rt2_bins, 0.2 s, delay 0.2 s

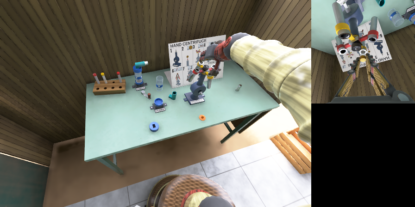R 685 86 302, 73 17 -66, -11 98 13, 19. Base. Camera 46 208 717, 57 13 -81, 22 -98 0

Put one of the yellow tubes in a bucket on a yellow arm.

0 128 128 128 128 128 128 197 128 128 128
